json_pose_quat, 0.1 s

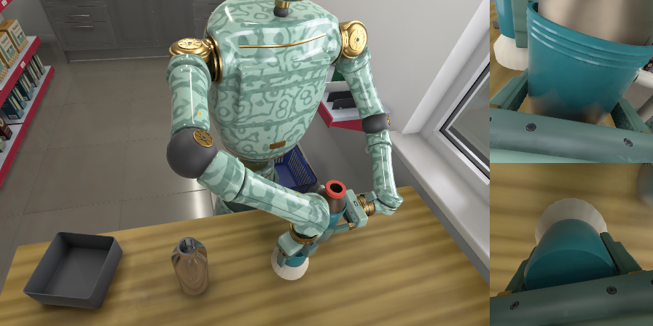R 474 -110 94, -1 -1 -100, -19 98 0, 74. L 397 36 89, -21 -96 -18, -98 21 0, 93. Base. Camera 716 -397 817, -61 30 -73, 39 92 5
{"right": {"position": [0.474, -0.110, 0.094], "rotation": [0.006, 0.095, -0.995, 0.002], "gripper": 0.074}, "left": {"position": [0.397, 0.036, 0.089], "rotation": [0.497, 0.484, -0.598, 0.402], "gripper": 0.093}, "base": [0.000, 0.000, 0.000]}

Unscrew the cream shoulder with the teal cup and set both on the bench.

{"right": {"position": [0.474, -0.109, 0.069], "rotation": [0.004, 0.097, -0.995, 0.002], "gripper": 0.065}, "left": {"position": [0.397, 0.036, 0.088], "rotation": [0.496, 0.482, -0.598, 0.403], "gripper": 0.083}}
